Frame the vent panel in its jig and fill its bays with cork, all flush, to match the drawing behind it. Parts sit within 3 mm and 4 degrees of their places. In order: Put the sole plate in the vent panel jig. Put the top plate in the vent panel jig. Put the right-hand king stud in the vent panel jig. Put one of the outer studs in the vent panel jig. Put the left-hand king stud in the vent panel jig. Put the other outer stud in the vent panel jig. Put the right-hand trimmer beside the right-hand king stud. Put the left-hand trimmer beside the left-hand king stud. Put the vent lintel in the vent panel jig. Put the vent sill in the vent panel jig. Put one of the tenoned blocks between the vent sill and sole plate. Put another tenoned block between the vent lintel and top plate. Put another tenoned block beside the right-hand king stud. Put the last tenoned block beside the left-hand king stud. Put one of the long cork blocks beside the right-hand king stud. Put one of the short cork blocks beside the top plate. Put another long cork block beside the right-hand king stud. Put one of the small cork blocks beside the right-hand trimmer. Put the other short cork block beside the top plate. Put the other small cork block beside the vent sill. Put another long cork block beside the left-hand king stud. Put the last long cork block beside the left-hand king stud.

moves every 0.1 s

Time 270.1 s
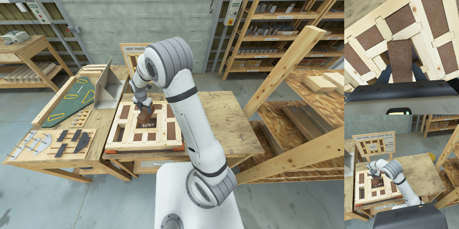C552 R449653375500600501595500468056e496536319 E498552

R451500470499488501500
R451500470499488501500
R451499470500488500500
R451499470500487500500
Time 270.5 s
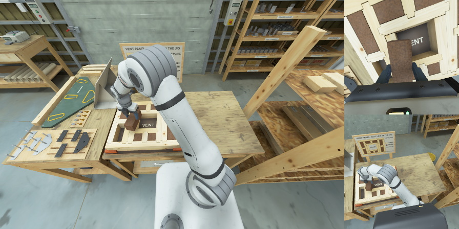C552 R429653362500600501599500485056e486538314 E498552

R451500470500487500500
R452502471500488501500
R457505474500489501500
R465508479500491501500
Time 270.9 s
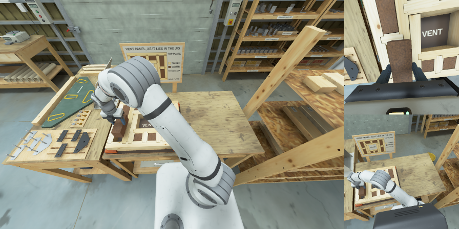C552 R411654351500600501600500501056e476542309 E498552

R478510487500494500500
R490510494
R497506498
hold
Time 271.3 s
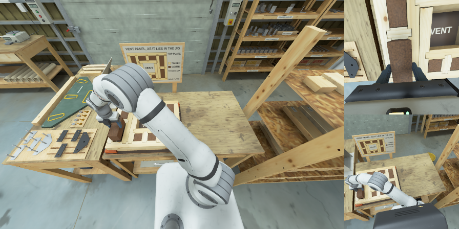C552 R407657348500600500600500505056e472546308 E498552

hold
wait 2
R501504500
R501508500
R500510500
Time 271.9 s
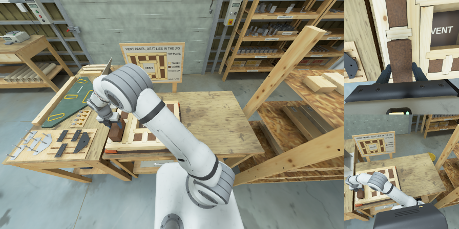C552 R407659348500600501600500505056e471547308 E498552

R500508500
R500507500
R500507499
R500505500
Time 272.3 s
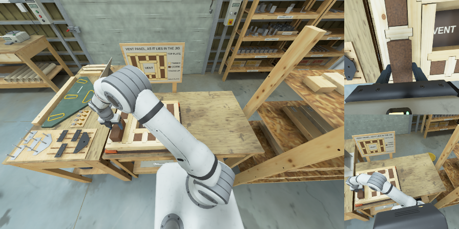C552 R407662348500600501600500505056e470548309 E498552

hold
hold
hold
hold
R500506500
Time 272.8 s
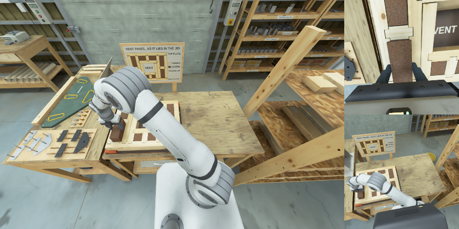C552 R407663348500600501600500505056e470548309 E498552

R500514499
R500520499
R500520500
R501516500
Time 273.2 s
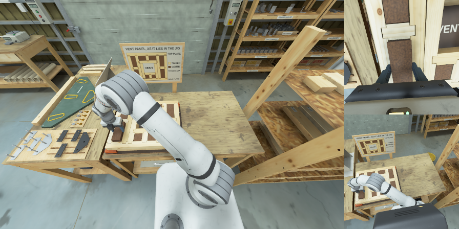C552 R407671348500600500600500505056e467552310 E498552

R500512500499499501511
R500507500
R500502500500500500500
hold
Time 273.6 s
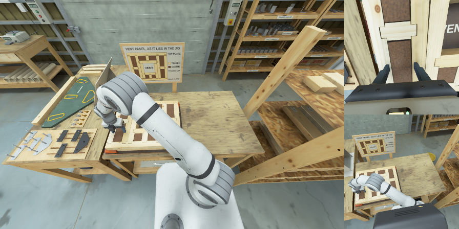C552 R407673348499600500600501505067e466554311 E498552

hold
R500500500
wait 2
R500494500
R500487500500500500540
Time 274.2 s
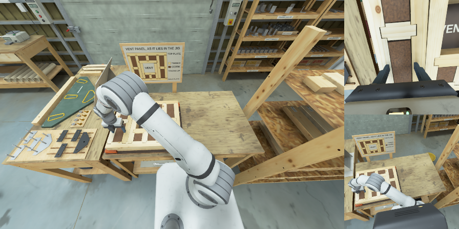C552 R407672348499600500600501505067e467553311 E498552

R501474500500500500540
R502464499500500500540
R506456496500500500540
R512455492500500500534
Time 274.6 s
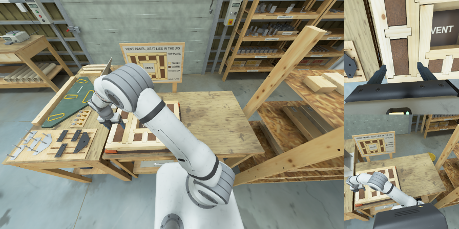C552 R408657347499600500600501505090e472546308 E498552

R520458487
R526464483
R526472483
R522479486
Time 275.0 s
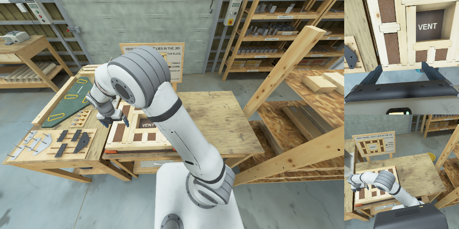C552 R417644342499600500600501505110e482534301 E498552

R515487490
R510492494
hold
hold
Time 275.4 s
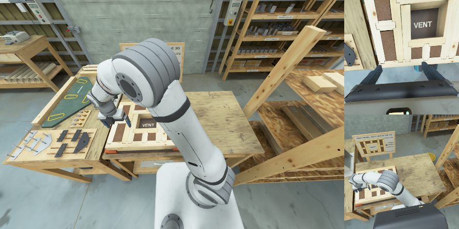C552 R422641339499600500600501505110e487530298 E498552

R500500500
hold
hold
hold
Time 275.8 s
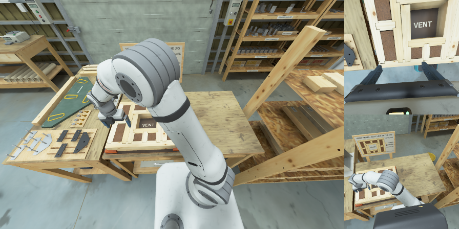C552 R422641339499600500600501505110e487530298 E498552

hold
hold
hold
hold
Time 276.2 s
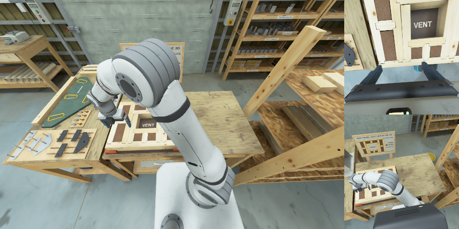C552 R422641339499600500600501505110e487530298 E498552

done
